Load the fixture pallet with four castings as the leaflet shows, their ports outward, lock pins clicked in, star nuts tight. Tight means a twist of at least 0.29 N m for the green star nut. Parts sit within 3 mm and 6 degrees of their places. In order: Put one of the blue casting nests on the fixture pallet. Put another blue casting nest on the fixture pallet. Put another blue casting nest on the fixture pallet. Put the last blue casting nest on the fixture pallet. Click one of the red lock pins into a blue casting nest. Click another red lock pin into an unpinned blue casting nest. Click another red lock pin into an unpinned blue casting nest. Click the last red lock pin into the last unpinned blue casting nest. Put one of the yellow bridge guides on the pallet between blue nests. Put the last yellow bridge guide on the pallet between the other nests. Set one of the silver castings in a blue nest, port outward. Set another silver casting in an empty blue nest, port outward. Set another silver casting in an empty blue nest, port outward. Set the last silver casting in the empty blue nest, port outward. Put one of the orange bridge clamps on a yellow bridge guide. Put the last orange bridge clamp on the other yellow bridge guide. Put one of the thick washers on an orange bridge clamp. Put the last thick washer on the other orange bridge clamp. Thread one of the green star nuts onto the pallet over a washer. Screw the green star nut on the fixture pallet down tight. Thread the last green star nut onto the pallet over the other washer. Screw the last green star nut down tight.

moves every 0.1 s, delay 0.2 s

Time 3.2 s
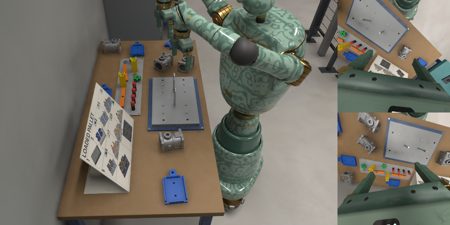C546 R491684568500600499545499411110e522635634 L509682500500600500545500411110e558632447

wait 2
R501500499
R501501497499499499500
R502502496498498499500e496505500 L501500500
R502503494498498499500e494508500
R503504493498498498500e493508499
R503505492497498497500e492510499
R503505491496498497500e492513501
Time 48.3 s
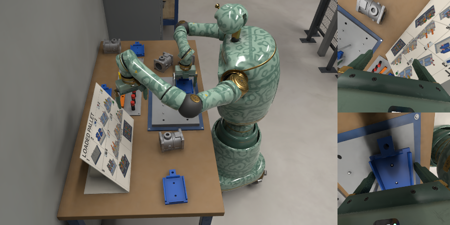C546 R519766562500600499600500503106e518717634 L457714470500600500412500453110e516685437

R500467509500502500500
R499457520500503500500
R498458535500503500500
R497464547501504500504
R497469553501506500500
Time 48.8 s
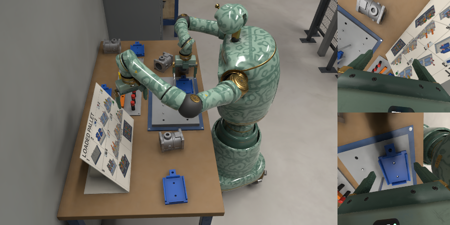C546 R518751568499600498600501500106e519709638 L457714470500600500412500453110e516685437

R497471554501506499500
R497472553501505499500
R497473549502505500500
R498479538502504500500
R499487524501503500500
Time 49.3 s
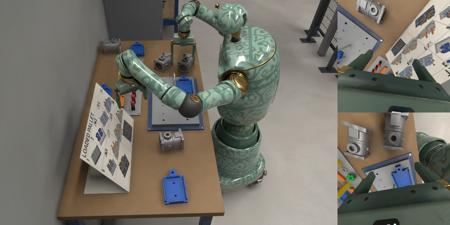C546 R517734596499600499600500491110e535698662 L457714470500600500412500453110e516685437

R499494512
L500500500
hold
hold
B500500499
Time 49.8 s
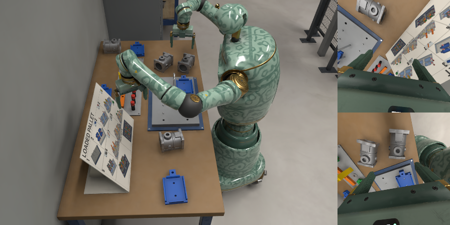C546 R516729605499600500599501488110e544694669 L457714470500600500412500453110e516685437

B501500491
B504501477
B507503462
B509504449
B510504439
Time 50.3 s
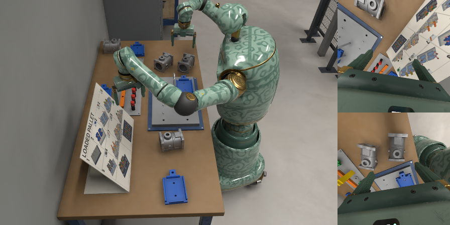C546 R518729609499600500599501483110e547694671 L453714477500600500410500457110e512685440

B511505433
B511505432
B511504434
B510504440
B508504450
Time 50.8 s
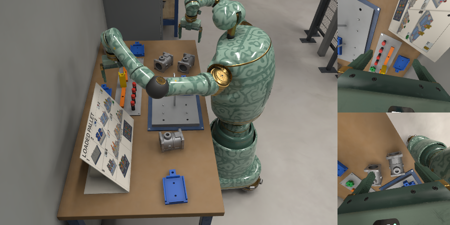C546 R531729629499600500591501458110e577694681 L434715519500600500402500482110e480685469

B506502465
R501499499 B503501481
hold
hold
hold
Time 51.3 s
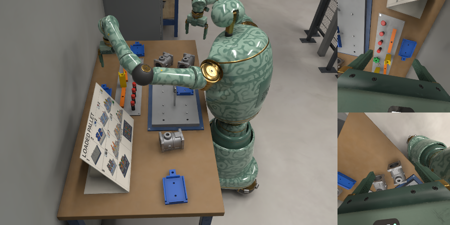C546 R539730636499600500585501448110e590694683 L429714538500600500400500493110e469685483

hold
hold
hold
L495507502
L489518505
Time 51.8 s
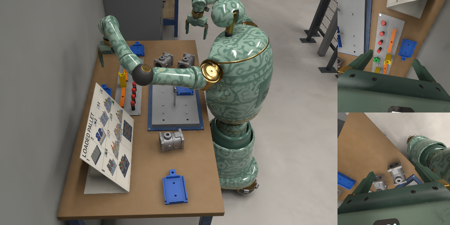C546 R539729636499600500585501448110e590694683 L429714538500600500400500493110e469685483

L479532509
L471543512
L467549513
L467551514
L468550514
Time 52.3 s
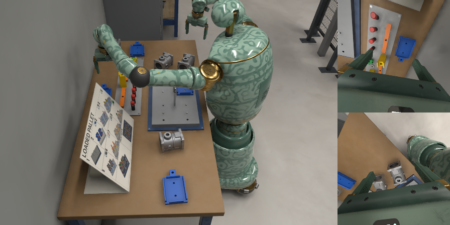C546 R539729636499600500585501448110e590694683 L417733543501600500400501493110e465695491

L469548513
L477535510
L486521506
L493510502
L496504501
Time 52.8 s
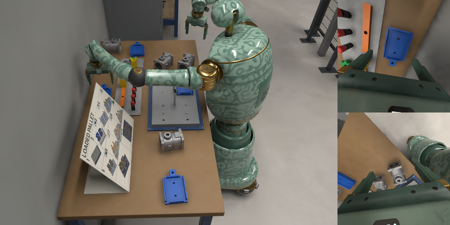C546 R539730636499600500585501448110e590694683 L404754549501600500400501494110e462705505

hold
hold
hold
hold
R502500510 L501510500
R503500524 L501522500
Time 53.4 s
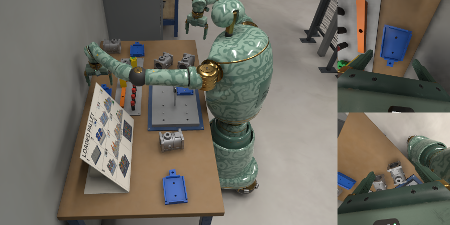C546 R539729636499600500585501448110e590694683 L402756549500600500400500494110e462707508

R505499542 L500532501
R507499556 L500537501501500500500
R508500563 L501532500
R508500561501500499500 L501522499
R506499548 L500512500
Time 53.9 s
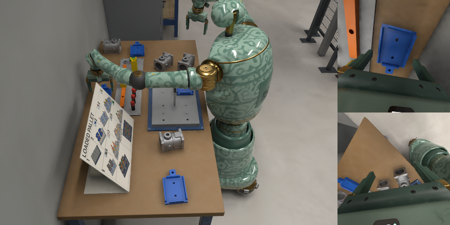C546 R541730656499600499585500448110e606695685 L403771549500600500400500494110e462715508

R504499531 L500505500500500500460
R502499515 L501501500500500500460
L501500499500500500460
L500499499500500500490
R501500500 L500499500500500500490
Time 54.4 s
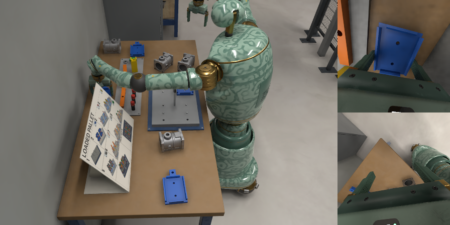C546 R543729674500600499586500448110e612694685 L403775549500600500400500494094e462717508

L500499500500500500490
hold
hold
L501497499
L501488499
L501475500
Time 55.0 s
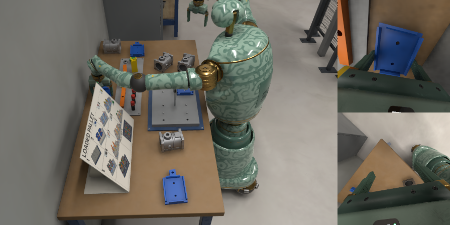C546 R543730675500600500585500448110e612694685 L403775549500600500400500494094e462717508

L504458502e499478496
L508444505500501501500
L517441510500503500500
L527447517500505500500
L537458524500506500500
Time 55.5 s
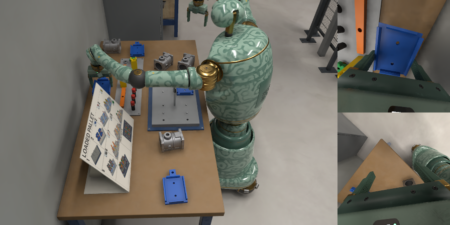C546 R543730675500600500585500448110e612694685 L405756551499600500400499494094e462709506

L545468528500507499500
L551478533500508499500
L555485536500509499500
L557490537500509499500
L558492537500509500500
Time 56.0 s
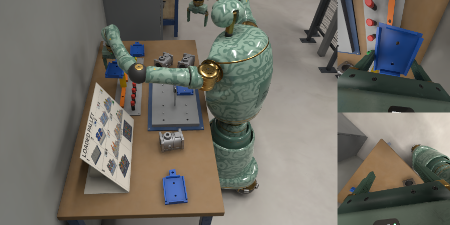C546 R543730675500600500585500448110e612694685 L427739566499600501400499507094e462699503

L558494537500509500500
L558494537500509499500
L557494537500509499500
L558494538500509499500
L558494538500509500500
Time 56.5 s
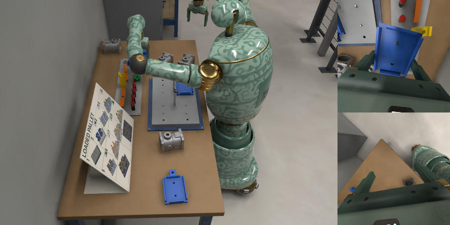C546 R543730675500600500585500448110e612694685 L458736586500600500403499523094e463694512

L558494537500510500500
L558494537500510500500
L558494537500509499500
L558494537501509499500
L558494537501509500500
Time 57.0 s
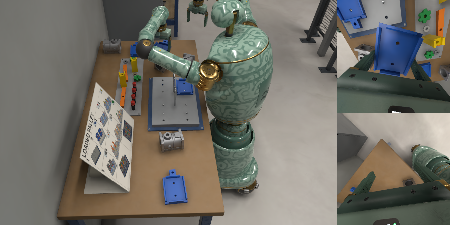C546 R543730675500600500585500448110e612694685 L488734606500600500408500540094e469687534

L558494537500509500500
L554495534500508500500
L542496526501506500500
R500499499 L528496517501504500500
L514497508501502499500
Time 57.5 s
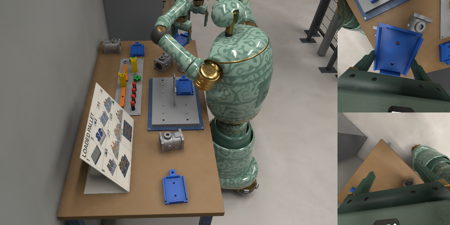C546 R543730675500600500585500448110e612694685 L517732625500600499416500554094e485683558

hold
hold
hold
L501498500
hold
B500500503
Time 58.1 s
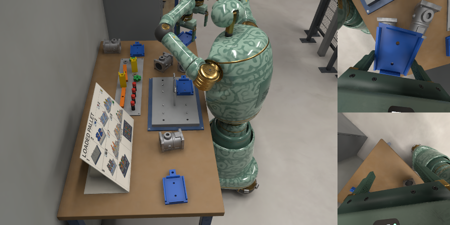C546 R543730675500600500585500448110e612694685 L522731628500600500417500556094e491683563

B500501512
B499503525
B498505538
B498506550
B497506559
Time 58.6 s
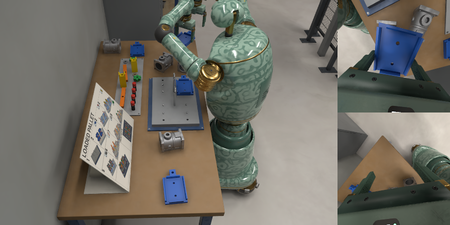C546 R536730671500600500588500453110e601694685 L518731624500600500414500552094e489683555

B497507567
B497508572
B496508574
B496508575
B497508572
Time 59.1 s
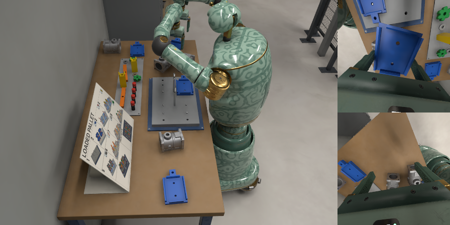C546 R506730649500600500597500475110e565694677 L500731598500600500404500529094e489683523

B497507567
B497506559
B498505550
B498504539
B499503525
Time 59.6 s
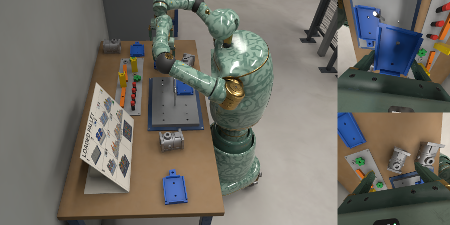C546 R482730619500600500600500500110e534694662 L489731569500600501400500505094e496683495

B500502512
hold
hold
hold
hold
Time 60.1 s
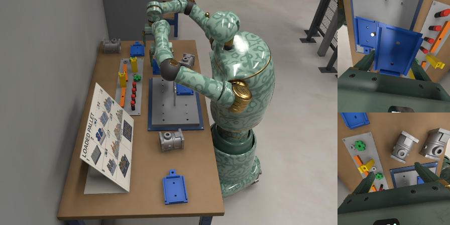C546 R477730610500600500600500507110e528694658 L487731561500600500400500498094e498683489

R495503508 L501506499
R489508520 L500517499
R480515534 L499533499
R471520545 L499545498500499500500
R468523551 L500550498
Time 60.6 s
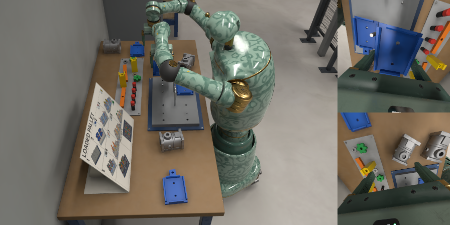C546 R475731614500600500600500506110e529695659 L487735560500600500400500498094e498686489

R467524553501499500500 L500546498
R467523553 L501531499
R467523553 L501516499
R467523553 L501508499
R469521550 L500504499
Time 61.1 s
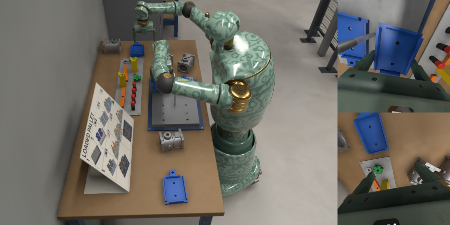C546 R458744641501600499600499507110e527700658 L487759560500600501400500498094e494701487

R477515537
R485509524502499501500 L501499500
R492504512
R496501505
hold
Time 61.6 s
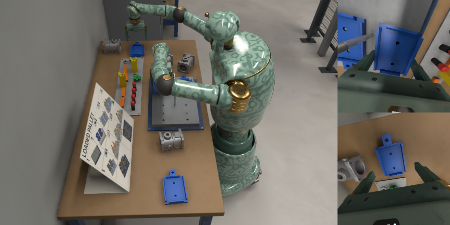C546 R444754664501600499600499508110e513703648 L487762560500600501400500498094e494703487

hold
hold
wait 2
L501498499
R500498498
L501498499
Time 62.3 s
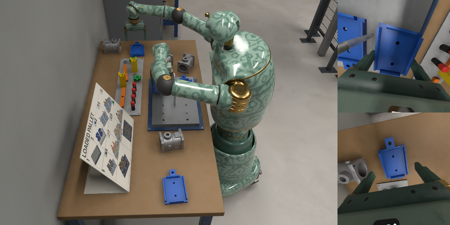C546 R443755665500600500600500508110e513703647 L487762560500600501400500498094e494703487

hold
hold
R501510500 L503501500
R502522499500501501500 L505504500
R502532499 L505505501
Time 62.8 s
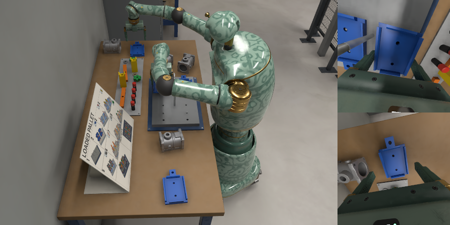C546 R443754665500600500600500508110e513703647 L487762559500600501400500498094e494703487

R502536500 L503503501
R502530500 L502503500
R502521500 L501505499
R501511499 L501506499
R501505499 L501506500
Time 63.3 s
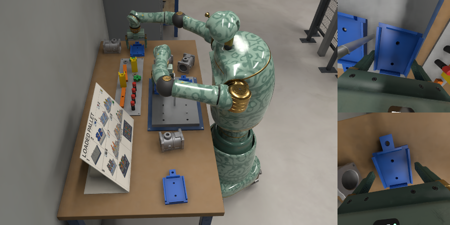C546 R443770665500600500600500507110e514711649 L488765560500600501400500498094e494705487

L501504499
hold
hold
R500499500500500500460 L501501500500500500514
R500499500500500500460 L501500500500500500512
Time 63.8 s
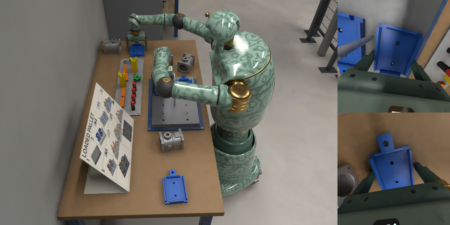C546 R443774664500600500600500507110e514713649 L488768560500600501400500498094e494707487

R501499500500500500460
R501499500500500500490
R501499500500500500490
R501499500500500500490
L500494499
L501484500
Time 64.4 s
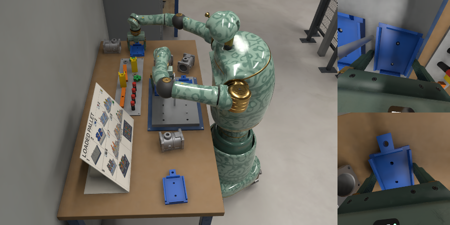C546 R443774664500600500600500507094e514713648 L488768560500600501400500498106e494707487

R501493499 L501469500
R501483499 L501453500
R505471490500495500500 L501442498500500500504
R512462476500486500500 L502439496
R519462462500478500500 L503444490
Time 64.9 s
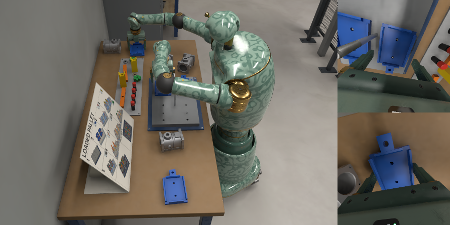C546 R444770664500600500600500508094e516710650 L488752560500600501400500498108e495694487

R525470451499472500500 L503452481
R529476445499469499500 L504464470500499500500e503478473
R530477442499467499500 L504475460
R529476442499467499500 L505487450499499500500
R529476442499467499500 L506497442
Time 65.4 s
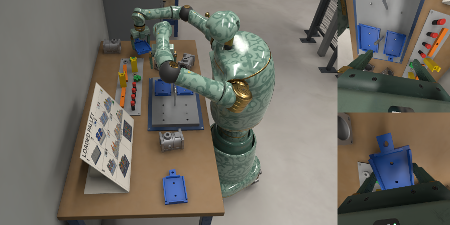C546 R455754641499600501585500553094e526703658 L490727550500600501400500497110e498679475

R529477442499467499500 L507505438
R530477442500467499500e493485493 L506511436499499499500
R529476443500467499500e489484490 L506514437
R530476442499466499500e485484486 L507516436499499499500
R529477442499466499500e482483482 L507516436499499500500
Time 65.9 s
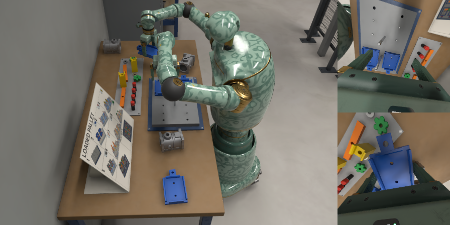C546 R469743613499600501544500590094e526698657 L492726522499600501400500496110e501679450

R529476442499467500500 L507515437499499500500
R530477443500467500500 L507516437e535523449
R530477443500467500500 L507517436499499499500e540527452
R529477443500467499500 L506516436
R530477443499467499500 L507515437499499500500
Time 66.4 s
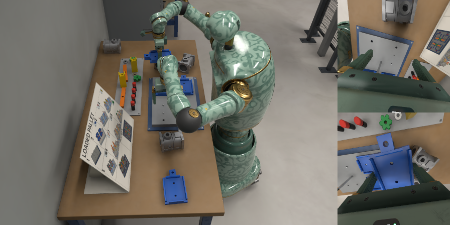C546 R485732583499600500483499599094e515689647 L495734488499600501400499494110e516690419

R530477442499466499500 L508516437
R529477443499467500500 L507516437498498500500
R529478443499467500500 L506515436
R530479442500466500500 L507515436
R529482444500468500500 L507516437499499500500
